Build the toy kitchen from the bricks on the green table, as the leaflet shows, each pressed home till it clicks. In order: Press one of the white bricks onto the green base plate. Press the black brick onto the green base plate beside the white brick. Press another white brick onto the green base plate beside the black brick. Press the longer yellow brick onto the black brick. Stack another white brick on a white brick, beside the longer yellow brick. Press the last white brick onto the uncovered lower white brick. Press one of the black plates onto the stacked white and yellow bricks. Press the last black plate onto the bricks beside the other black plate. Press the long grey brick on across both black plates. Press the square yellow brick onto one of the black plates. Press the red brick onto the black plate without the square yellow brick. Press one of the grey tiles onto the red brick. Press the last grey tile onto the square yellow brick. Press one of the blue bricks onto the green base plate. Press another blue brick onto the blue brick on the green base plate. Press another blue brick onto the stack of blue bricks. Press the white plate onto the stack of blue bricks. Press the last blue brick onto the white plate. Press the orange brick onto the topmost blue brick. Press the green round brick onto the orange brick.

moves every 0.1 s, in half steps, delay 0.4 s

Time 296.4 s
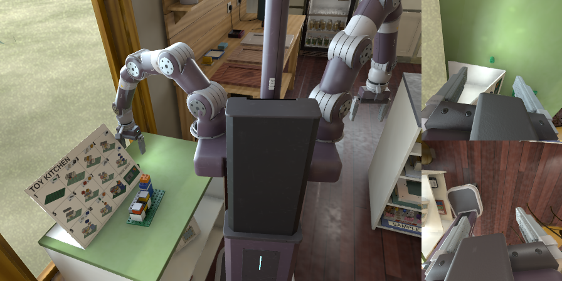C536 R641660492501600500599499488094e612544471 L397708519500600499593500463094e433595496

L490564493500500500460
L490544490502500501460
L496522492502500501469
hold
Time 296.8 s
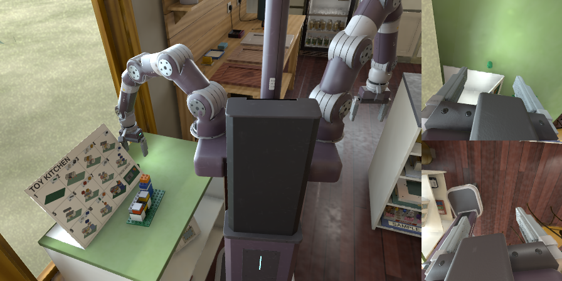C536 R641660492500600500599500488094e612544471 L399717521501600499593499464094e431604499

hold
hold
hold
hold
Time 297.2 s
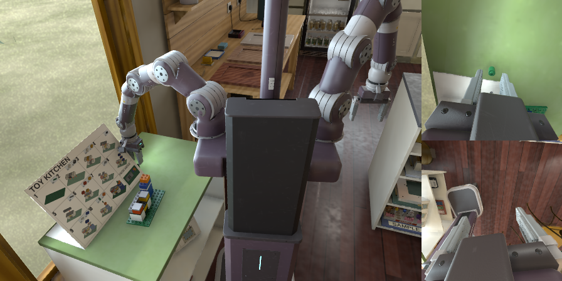C536 R641660492501600500599499488094e612544471 L397725519501600500593499464030e430610498

L505478504
L510454510
L510434510
L506424505500500500540
L498438493498500499540
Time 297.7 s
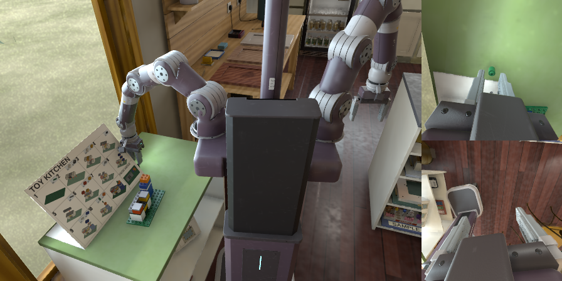C536 R641660492501600500599499488094e612544471 L398725520501600500593499464030e430608498

L489464484498500499540
L490484487500500500525
hold
hold
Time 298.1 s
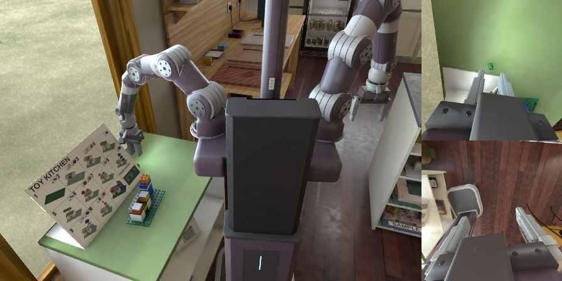C536 R641660492501600500599499488094e612544471 L399710521500600500593500464054e433596498

hold
hold
hold
L506510509
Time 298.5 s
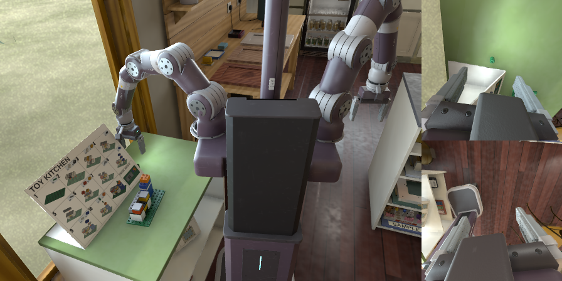C536 R641660492501600500599499488094e612544471 L397708519500600500593500464094e432595496

L510528517
L504554511
L497572498501500498460
L495566486501500498460
L496546485502500501460
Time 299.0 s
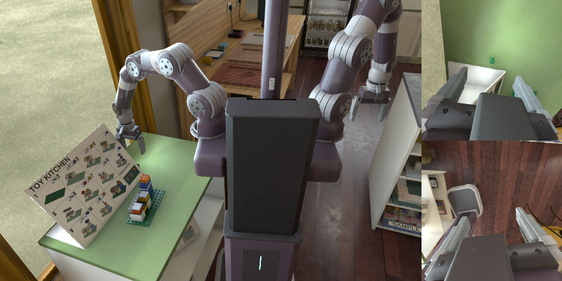C536 R641660492501600500599500488094e612544471 L398710521500600500593500464094e432597498

L498522489500500503476
hold
hold
hold
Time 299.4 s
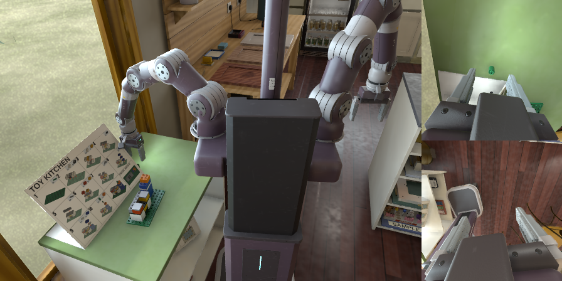C536 R641660492501600500599499488094e612544471 L397723520501600500593499464040e430609498

L504478505
L507454510
L506434509
L505424504501500498540
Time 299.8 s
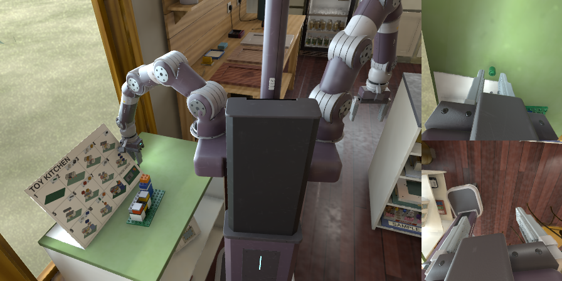C536 R641660492501600500599500488094e612544471 L397725520500600500593500464030e430610498

L500438493500500497540
L495464484498500499540
L495484486500500500524
hold
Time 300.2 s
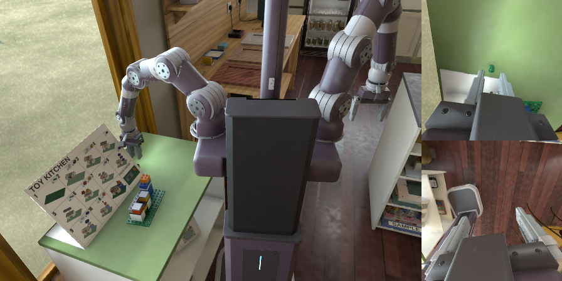C536 R641660492501600500599499488094e612544471 L398717521500600500593500464030e431602499

hold
hold
L507510508
L511528516
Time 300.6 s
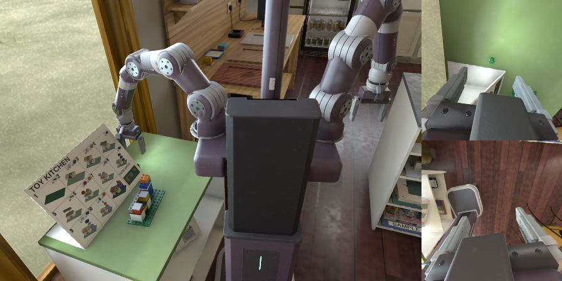C536 R641660492501600500599499488094e612544471 L397708519500600500593500464094e432595497

L507554510
L499572502500500500460
L494566491500500500460
L492544484500500500460
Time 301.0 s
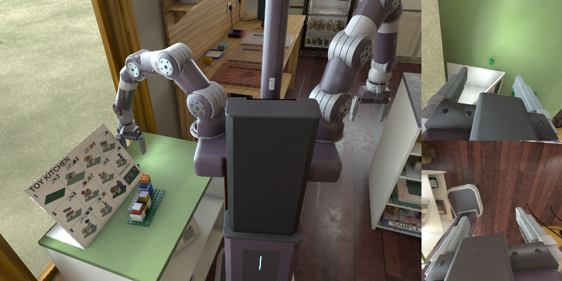C536 R641660492501600500599500488094e612544471 L398710521500600500593500464094e432595497

L495520486502500501476
L499504494
L501498498
hold
